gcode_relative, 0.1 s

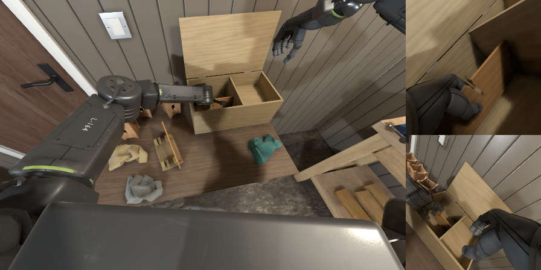R 544 -206 401, 0 0 -100, 92 40 0, 30, tips 13 18 104, 17 61 105, 4 61 105, -11 61 102, -23 63 92. L 652 -2 76, 8 -2 -100, -100 3 -8, 2, tips 15 -30 104, 17 -46 107, 3 -44 105, -10 -41 102, -23 -41 91. Base. Head 3 57. Camera 125 2 610, 53 3 -84, 5 -100 0

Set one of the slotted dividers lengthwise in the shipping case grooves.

T1 G91 G1 X0.0 Y0.0 Z0.0 A0.0 B0.0 C0.0 S30.2
T2 G91 G1 X-0.1 Y0.1 Z-1.8 A-0.1 B1.0 C0.0 S0.0
